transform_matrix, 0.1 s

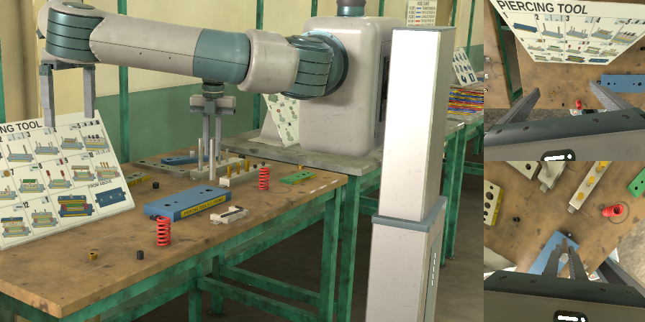R 512 -199 141, 0 -1 -100, -95 -30 0, 20. L 648 258 299, 0 0 -100, 0 -100 0, 128. Base. Camera -373 1412 579, 43 -87 -24, -90 -44 3
right matrix: 0.302 -0.953 0.001 0.512 -0.953 -0.302 -0.011 -0.199 0.011 0.002 -1.000 0.141; gripper: 0.020
left matrix: 1.000 0.002 -0.003 0.648 0.002 -1.000 0.001 0.258 -0.003 -0.001 -1.000 0.299; gripper: 0.128
base: 0.000 0.000 0.000

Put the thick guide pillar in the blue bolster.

right matrix: 0.284 -0.959 0.001 0.508 -0.959 -0.284 -0.007 -0.174 0.007 0.001 -1.000 0.135; gripper: 0.000
left matrix: 1.000 0.002 -0.001 0.648 0.002 -1.000 0.000 0.258 -0.001 0.000 -1.000 0.299
